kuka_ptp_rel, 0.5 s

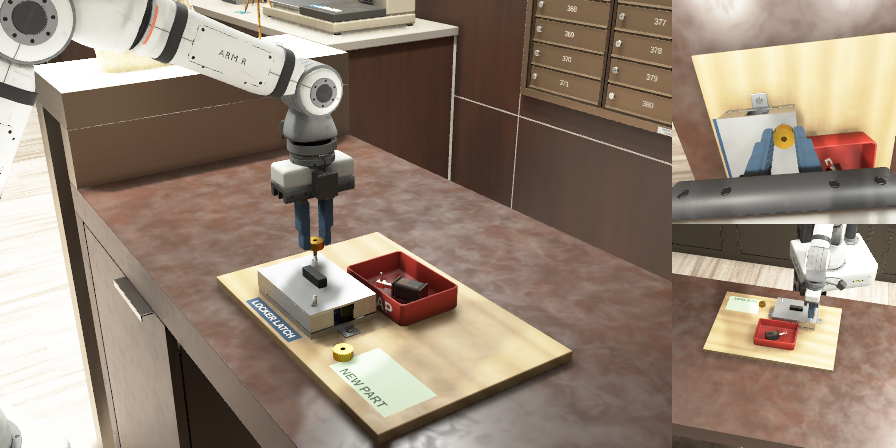R joints 24 20 96 0 64 -90, 535 -216 89, 0 0 -100, 91 -41 0, 23. Torso joints 370. Camera -272 -832 560, 74 53 -40, 57 -82 -2

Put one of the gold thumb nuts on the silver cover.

PTP_REL {A1 0.00, A2 0.53, A3 0.92, A4 -0.02, A5 -1.43, A6 0.50}
GRIP(0.2)
